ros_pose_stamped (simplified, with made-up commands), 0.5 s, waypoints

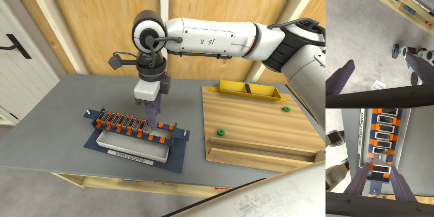R 413 -79 191, 0 0 -100, 85 -52 0, 51. L 180 450 235, 0 0 -100, 29 -96 0, 128. Base. Head -17 48. Camera 145 -23 540, 63 -20 -75, -30 -96 0
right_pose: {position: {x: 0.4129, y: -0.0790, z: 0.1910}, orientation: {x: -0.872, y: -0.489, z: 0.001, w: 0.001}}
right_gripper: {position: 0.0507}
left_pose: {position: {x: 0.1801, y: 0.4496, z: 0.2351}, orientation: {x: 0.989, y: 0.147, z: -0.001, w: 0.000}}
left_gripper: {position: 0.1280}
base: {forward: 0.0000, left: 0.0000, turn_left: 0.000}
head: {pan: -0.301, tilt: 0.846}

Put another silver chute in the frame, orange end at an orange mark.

right_pose: {position: {x: 0.4163, y: -0.0725, z: 0.1342}, orientation: {x: -0.873, y: -0.489, z: -0.001, w: -0.002}}
right_gripper: {position: 0.0410}
left_pose: {position: {x: 0.1800, y: 0.4498, z: 0.2349}, orientation: {x: 0.989, y: 0.147, z: -0.001, w: 0.000}}
head: {pan: -0.299, tilt: 0.846}
